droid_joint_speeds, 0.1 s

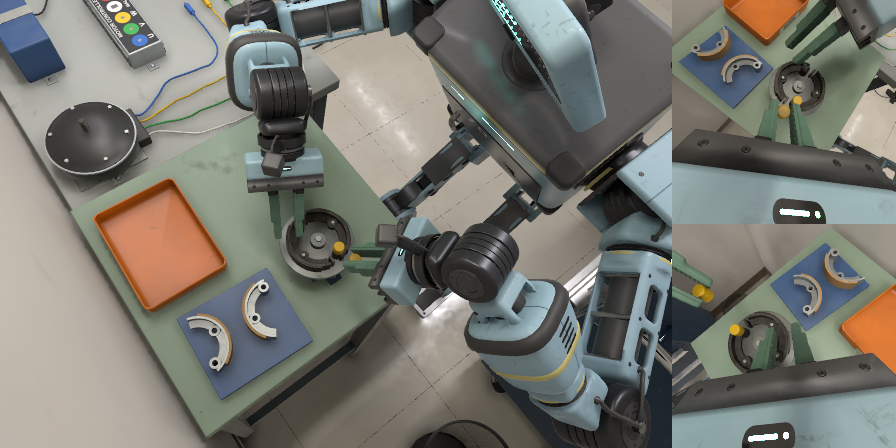R joints 104 33 -53 111 -103 80 9, 540 -48 119, 31 58 -76, 88 -47 0, 22. L joints 108 36 -51 119 -97 83 14, 493 60 150, 30 -58 -76, -89 -46 0, 17. Torso joints 319. Base. Camera 727 205 830, -32 -28 -90, -80 60 10

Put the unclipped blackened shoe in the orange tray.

[-0.12, 0.02, -0.04, 0.03, -0.10, -0.09, -0.03, 0.80, 0.00, 0.00, 0.00, 0.00, 0.00, 0.00, 0.00, 1.00, 0.000, 0.000, 0.000, 0.00]
